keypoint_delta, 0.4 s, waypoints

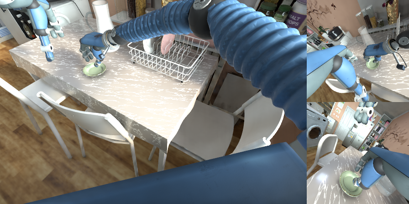R -355 534 769, -32 93 20, -79 -37 49, 31, tips 27 46 198, 37 103 199, 7 103 200, -22 104 194. L -403 324 587, 0 100 0, 22 0 -98, 154, tips 26 17 196, 37 -167 198, 7 -168 200, -22 -169 194. Camera 617, 0 76 65, 100 0 0

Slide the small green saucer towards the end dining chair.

R499537502t500500500i500500500m500500500r500500500 L500500500500500500500500500
